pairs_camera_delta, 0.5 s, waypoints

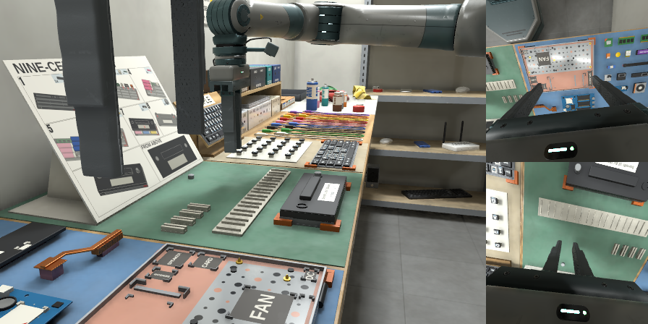R -21 -36 889, 3 97 25, -27 25 -93, 28. L -68 -21 322, 1 97 26, -28 25 -93, 128. Base. Camera 277, -1 -97 -26

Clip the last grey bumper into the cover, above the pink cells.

R: position x=-94 y=+21 z=+33 rotation rx=+0.3 ry=-0.2 rz=+0.8 | L: position x=+0 y=+0 z=+0 rotation rx=+0.0 ry=+0.0 rz=-0.1 | base forward=+0 left=+0 turn_left=+0.0
